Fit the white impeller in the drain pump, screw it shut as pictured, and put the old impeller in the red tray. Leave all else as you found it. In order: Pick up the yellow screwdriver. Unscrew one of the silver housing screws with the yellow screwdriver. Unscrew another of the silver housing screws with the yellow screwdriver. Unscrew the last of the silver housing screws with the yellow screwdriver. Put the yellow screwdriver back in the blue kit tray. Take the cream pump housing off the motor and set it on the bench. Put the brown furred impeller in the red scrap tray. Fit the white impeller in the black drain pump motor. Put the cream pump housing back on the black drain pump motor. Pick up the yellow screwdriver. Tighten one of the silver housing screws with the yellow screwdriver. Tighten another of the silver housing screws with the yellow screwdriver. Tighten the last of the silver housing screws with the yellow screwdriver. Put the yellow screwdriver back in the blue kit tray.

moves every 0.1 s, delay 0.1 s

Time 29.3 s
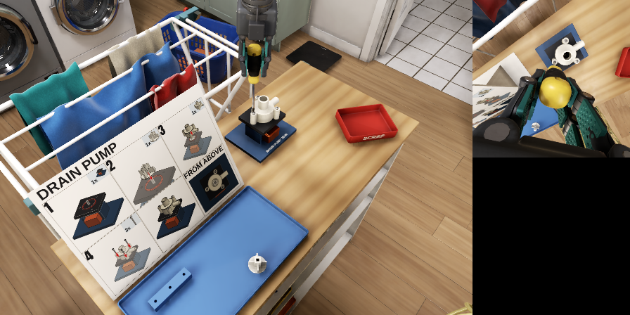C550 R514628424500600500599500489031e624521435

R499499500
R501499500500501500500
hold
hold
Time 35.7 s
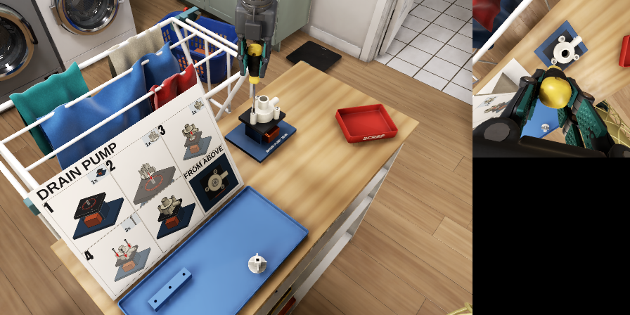C550 R514628424500600500598500479031e623518434

hold
hold
R500500500
R500501500
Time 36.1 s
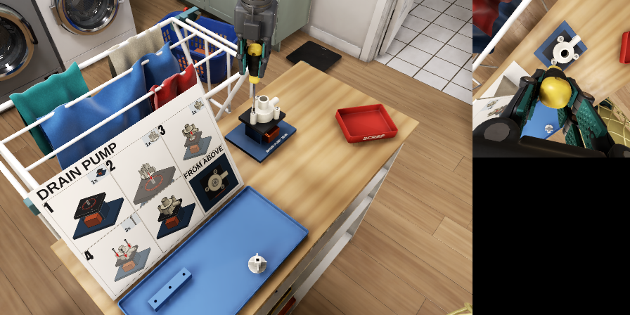C550 R514628424500600500597500477031e622517433

R500505500
R501508500
R501505499500494500500
R502504499500485500500
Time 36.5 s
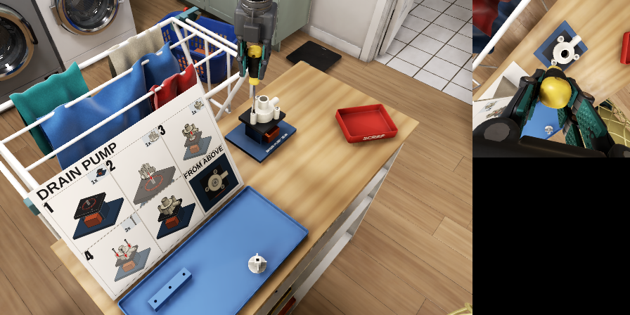C550 R514629424500600501598500478031e621517433

R504504499499473499500
R506504499499462500500
R508504500499454500500
R508504501499449499500
